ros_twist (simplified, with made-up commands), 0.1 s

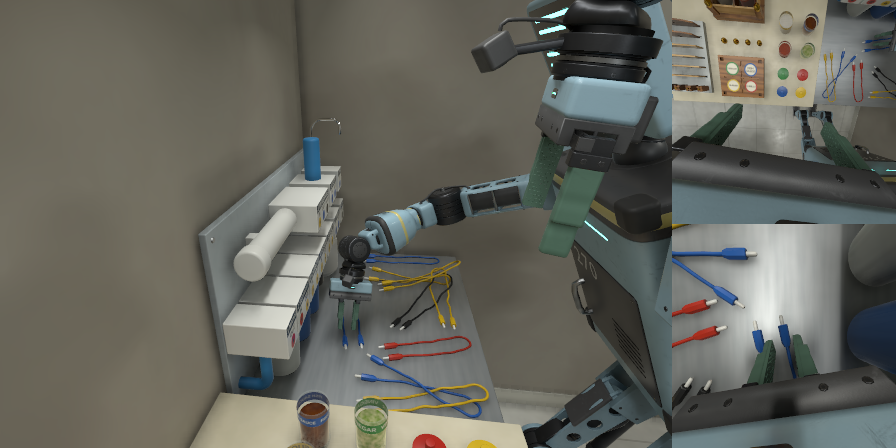R 613 -145 51, 6 37 -93, 97 19 14, 26. L 355 331 561, 13 -2 -99, -17 -99 0, 110. Base. Camera 496 689 693, 15 -91 -38, -99 -15 -3

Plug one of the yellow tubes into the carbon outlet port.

right_twist: {linear: {x: 0.012, y: 0.030, z: -0.089}, angular: {x: 0.04, y: -0.03, z: 0.00}}
right_gripper: {position: 0.026}
left_twist: {linear: {x: 0.000, y: 0.000, z: 0.000}, angular: {x: 0.00, y: 0.00, z: 0.00}}
left_gripper: {position: 0.110}
cmd_vel: {linear: {x: 0.000, y: 0.000}, angular: {z: 0.00}}
